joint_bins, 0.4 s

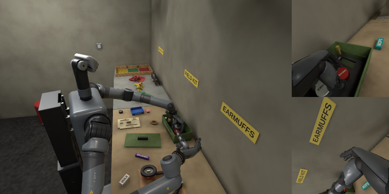R joints -28 48 21 117 -70 30 -129, 496 -319 1107, 51 86 4, 81 -46 -36, 96, tips 17 -13 122, 29 106 123, 6 107 125, -18 107 121. L joints 64 23 -64 50 98 -49 -15, 676 4 835, -27 -20 -94, -69 72 5, 24, tips 16 -16 124, 25 -69 125, 6 -45 64, -13 -42 56. Torso joints 676. Base. Camera 28 -810 1709, 36 80 -48, 91 -42 -1

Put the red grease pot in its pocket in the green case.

128 128 128 128 128 128 128 255 128 128 128 128 128 128 128 128 128 128 128 128 129 135 128 141 126 127 137 90 128 135 128 129 119 128 128 129 131 128 129 131 128 128 128 128
